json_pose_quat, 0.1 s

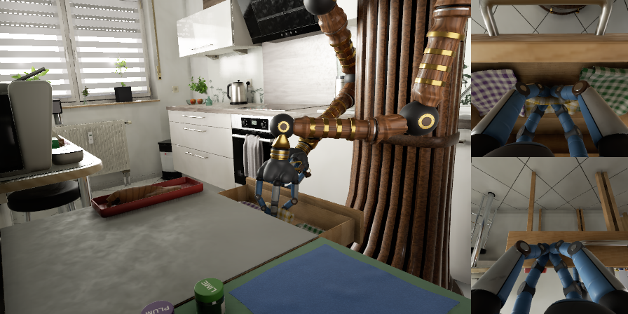R 343 -241 705, 76 0 -64, 46 71 54, 4, tips 0 -12 178, 13 0 178, 0 11 178, -13 0 178. L 498 -96 687, 17 0 -99, -69 71 -12, 8, tips 0 15 175, 12 2 174, -2 -12 174, -12 0 174. Base. Camera 1173 630 1100, -58 -79 -22, -80 60 -5
{"right": {"position": [0.343, -0.241, 0.705], "rotation": [0.390, 0.347, 0.838, 0.161], "gripper": 0.004, "thumb": [0.000, -0.012, 0.178], "index": [0.013, 0.000, 0.178], "middle": [0.000, 0.011, 0.178], "ring": [-0.013, 0.000, 0.178]}, "left": {"position": [0.498, -0.096, 0.687], "rotation": [0.077, -0.379, 0.922, -0.033], "gripper": 0.008, "thumb": [0.000, 0.015, 0.175], "index": [0.012, 0.002, 0.174], "middle": [-0.002, -0.012, 0.174], "ring": [-0.012, 0.000, 0.174]}, "base": [0.000, 0.000, 0.000]}

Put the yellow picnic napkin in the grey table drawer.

{"right": {"gripper": 0.000, "thumb": [0.000, -0.011, 0.177], "index": [0.010, 0.000, 0.177], "middle": [0.000, 0.009, 0.176], "ring": [-0.010, 0.000, 0.177]}, "left": {"position": [0.492, -0.096, 0.679], "rotation": [0.056, -0.380, 0.923, -0.025], "gripper": 0.000, "thumb": [0.000, 0.011, 0.173], "index": [0.003, 0.000, 0.169], "middle": [0.000, -0.003, 0.169], "ring": [-0.003, 0.000, 0.169]}}
